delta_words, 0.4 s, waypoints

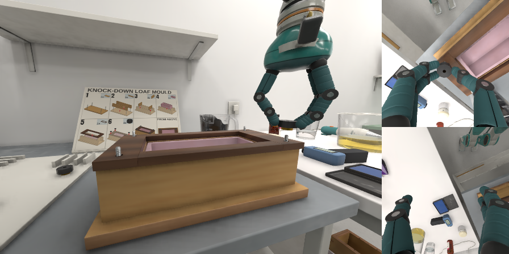R 392 -85 76, 1 100 0, -99 1 13, 126, tips 0 -75 146, 12 74 147, -12 74 147. L 179 20 236, 0 100 0, -86 0 51, 21, tips 0 20 145, 12 -19 147, -12 -19 146. Base. Head 7 9. Camera 172, 0 15 99, 100 0 0

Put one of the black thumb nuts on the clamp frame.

R right 0 tipaway 0 L down 7 tipnear 1 ccw 9 tipright 1 close 15t500494498i500506498m500504499 B500500500 E499500
